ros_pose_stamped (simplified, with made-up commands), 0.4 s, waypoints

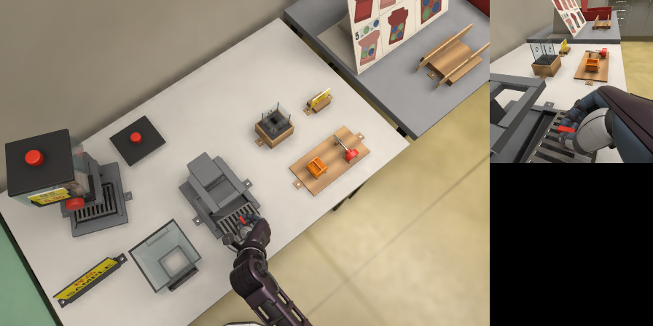R 336 -378 844, 68 -3 -73, -21 -97 -15, 4, tips 13 30 104, 20 48 105, 5 47 104, -8 36 48, -18 35 43. Base. Camera 183 -219 1791, 25 -27 -93, -75 -66 -1
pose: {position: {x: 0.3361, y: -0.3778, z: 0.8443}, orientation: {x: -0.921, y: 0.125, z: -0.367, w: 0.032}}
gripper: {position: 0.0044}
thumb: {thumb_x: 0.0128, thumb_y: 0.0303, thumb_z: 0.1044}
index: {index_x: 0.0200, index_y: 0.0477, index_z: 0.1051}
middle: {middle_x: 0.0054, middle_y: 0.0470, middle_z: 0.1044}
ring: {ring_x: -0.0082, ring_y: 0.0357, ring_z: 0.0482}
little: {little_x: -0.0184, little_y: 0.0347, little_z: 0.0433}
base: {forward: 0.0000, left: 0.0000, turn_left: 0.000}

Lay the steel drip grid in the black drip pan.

pose: {position: {x: 0.3708, y: -0.3841, z: 0.8358}, orientation: {x: -0.922, y: 0.100, z: -0.372, w: 0.038}}
gripper: {position: 0.0000}
thumb: {thumb_x: 0.0130, thumb_y: 0.0373, thumb_z: 0.1024}
index: {index_x: 0.0195, index_y: 0.0450, index_z: 0.1042}
middle: {middle_x: 0.0050, middle_y: 0.0424, middle_z: 0.1031}
ring: {ring_x: -0.0083, ring_y: 0.0350, ring_z: 0.0481}
little: {little_x: -0.0182, little_y: 0.0347, little_z: 0.0432}
